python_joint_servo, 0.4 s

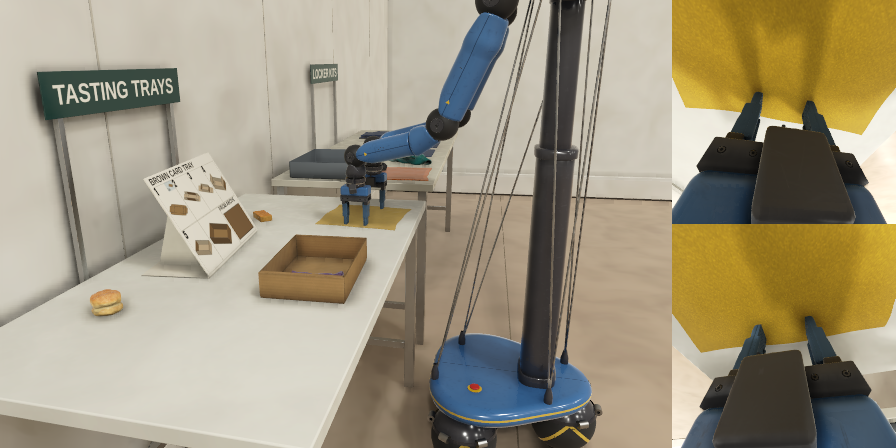R joints -13 15 61 0 -76 -75, 498 -117 13, 0 0 -100, 100 -4 0, 58. L joints -14 17 59 0 -76 -78, 506 108 13, 0 0 -100, -100 4 0, 58. Torso joints 843. Base. Camera 37 1838 531, 29 -92 -28, -96 -29 -2
right.servo_j([-0.233, 0.264, 1.070, -0.002, -1.334, -1.301])
right.gripper.move(0.058)
left.servo_j([-0.248, 0.297, 1.022, -0.003, -1.319, -1.357])
left.gripper.move(0.058)
torso.move(0.843)
base.move(0.000, 0.000, 0.000)

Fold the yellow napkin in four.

right.servo_j([-0.233, 0.266, 1.062, -0.002, -1.328, -1.301])
left.servo_j([-0.250, 0.302, 1.009, -0.004, -1.312, -1.355])
left.gripper.move(0.059)
